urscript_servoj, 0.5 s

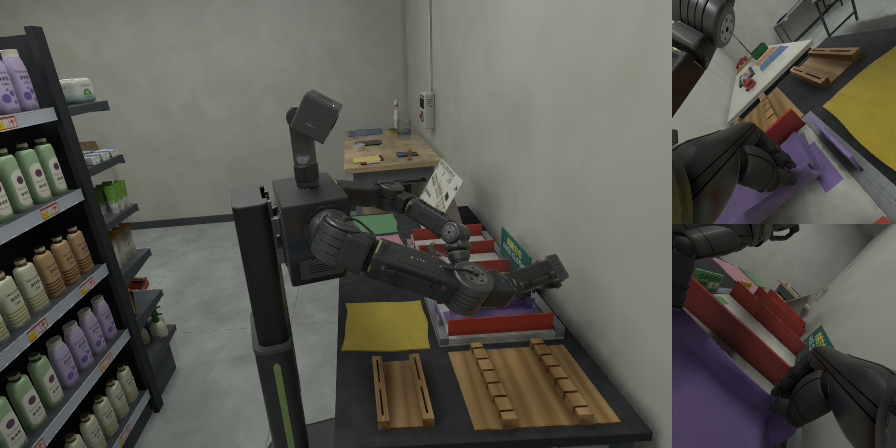R joints 63 27 -68 50 113 -58 -72, 632 -118 75, 5 21 -98, 24 95 22, 0, tips 13 28 104, 18 39 104, 4 39 105, -10 38 103, -23 40 92. L joints 75 17 -97 85 103 -49 -46, 451 -78 74, 0 0 -100, 24 97 0, 0, tips 11 -32 105, 18 -44 106, 3 -44 106, -11 -39 102, -24 -40 92. Torso joints 744. Base. Camera -88 -1069 782, 18 91 -37, 97 -23 -10
servoj([1.1032, 0.4698, -1.1797, 0.8801, 1.9710, -1.0209, -1.2650]) # right
rq_move(255) # right
set_thumb([0.013, 0.028, 0.104]) # right
set_index([0.018, 0.039, 0.104]) # right
set_middle([0.004, 0.039, 0.105]) # right
set_ring([-0.010, 0.038, 0.103]) # right
set_little([-0.023, 0.040, 0.092]) # right
servoj([1.3142, 0.2906, -1.6903, 1.4776, 1.7995, -0.8528, -0.8058]) # left
rq_move(255) # left
set_thumb([0.011, -0.032, 0.105]) # left
set_index([0.018, -0.044, 0.106]) # left
set_middle([0.003, -0.044, 0.106]) # left
set_ring([-0.011, -0.039, 0.102]) # left
set_little([-0.024, -0.040, 0.092]) # left
set_torso([0.744])
set_base([0.000, 0.000, 0.0000])

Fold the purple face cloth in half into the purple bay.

servoj([1.0611, 0.3765, -1.1292, 0.7667, 2.0030, -0.9910, -1.3633]) # right
rq_move(254) # right
set_thumb([0.017, 0.056, 0.089]) # right
set_index([0.015, 0.022, 0.095]) # right
set_middle([0.004, 0.031, 0.100]) # right
servoj([1.2727, 0.3505, -1.6822, 1.4704, 1.8075, -0.8582, -0.8887]) # left
set_thumb([0.017, -0.067, 0.086]) # left
set_index([0.016, -0.023, 0.096]) # left
set_middle([0.004, -0.033, 0.100]) # left
set_ring([-0.011, -0.038, 0.102]) # left
set_little([-0.023, -0.040, 0.092]) # left
set_base([0.000, 0.000, 0.0001])
